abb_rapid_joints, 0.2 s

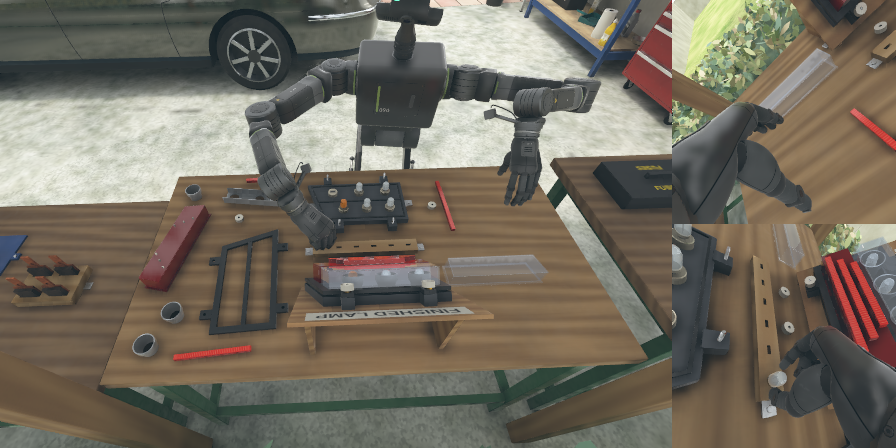R joints 97 38 -81 63 111 -69 -48, 640 -202 46, 1 0 -100, 37 93 0, 16, tips 15 25 124, 15 69 126, 6 43 74, -10 40 66, -22 39 60. L joints 114 75 -84 125 76 -80 50, 463 300 136, 0 0 -100, -100 1 0, 96, tips 15 12 123, 21 -106 124, 4 -106 125, -13 -107 122, -28 -104 102. Torso joints 176. Base. Camera 1169 -103 783, -63 -7 -77, -10 100 -1
T_ROB_R: MoveAbsJ [97.0,38.2,-80.8,62.8,110.8,-69.0,-47.9], vmax, fine, tool0;
T_ROB_R: g_MoveTo 15.8;
T_ROB_R: Set_thumb [14.5,25.3,124.2];
T_ROB_R: Set_index [15.3,68.7,125.6];
T_ROB_R: Set_middle [6.3,43.4,73.8];
T_ROB_R: Set_ring [-9.8,39.9,65.9];
T_ROB_R: Set_little [-21.6,38.7,60.0];
T_ROB_L: MoveAbsJ [114.5,74.7,-84.3,124.6,76.2,-80.0,50.4], vmax, fine, tool0;
T_ROB_L: g_MoveTo 96.0;
T_ROB_L: Set_thumb [15.1,12.0,123.1];
T_ROB_L: Set_index [21.1,-105.7,124.2];
T_ROB_L: Set_middle [4.0,-106.2,125.3];
T_ROB_L: Set_ring [-12.5,-106.9,121.5];
T_ROB_L: Set_little [-28.1,-104.4,102.2];
Set_torso [176.2];
Set_base [0.0,0.0,0.0];

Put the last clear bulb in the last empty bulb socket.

T_ROB_R: MoveAbsJ [96.5,38.3,-80.8,63.1,110.6,-68.5,-47.9], vmax, fine, tool0;
T_ROB_R: g_MoveTo 16.0;
T_ROB_R: Set_thumb [14.7,25.1,124.2];
T_ROB_R: Set_index [15.3,68.5,125.5];
T_ROB_R: Set_middle [6.3,43.5,74.1];
T_ROB_R: Set_ring [-9.8,39.9,65.8];
T_ROB_R: Set_little [-21.4,38.6,60.0];
